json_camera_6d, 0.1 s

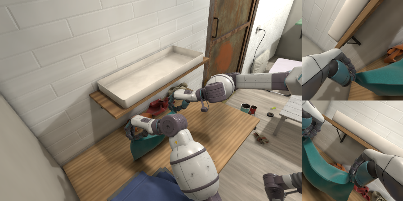R 131 44 943, -27 61 75, -81 -56 16, 2, tips 22 51 151, 31 73 155, 6 74 154. L -80 173 800, -38 71 59, 78 59 -20, 0, tips 22 -53 151, 30 -72 155, 6 -66 152. Base. Camera 844, -11 -78 -61
{"right": {"position": [0.131, 0.044, 0.943], "rotation": [-0.518, 0.565, -0.642, -0.813, -0.559, 0.164], "gripper": 0.002, "thumb": [0.022, 0.051, 0.151], "index": [0.031, 0.073, 0.155], "middle": [0.006, 0.074, 0.154]}, "left": {"position": [-0.080, 0.173, 0.800], "rotation": [0.488, -0.383, 0.784, 0.784, 0.587, -0.201], "gripper": 0.000, "thumb": [0.022, -0.053, 0.151], "index": [0.030, -0.072, 0.155], "middle": [0.006, -0.066, 0.152]}, "base": [0.000, 0.000, 0.000]}

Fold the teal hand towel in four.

{"right": {"position": [0.148, 0.028, 0.951], "rotation": [-0.525, 0.566, -0.636, -0.803, -0.577, 0.149], "gripper": 0.000, "thumb": [0.026, 0.078, 0.139], "index": [0.029, 0.052, 0.146], "middle": [0.007, 0.065, 0.150]}, "left": {"position": [-0.066, 0.160, 0.805], "rotation": [0.485, -0.386, 0.784, 0.781, 0.594, -0.191], "gripper": 0.000, "thumb": [0.025, -0.079, 0.139], "index": [0.029, -0.049, 0.145], "middle": [0.006, -0.060, 0.149]}, "base": [0.000, 0.000, 0.000]}
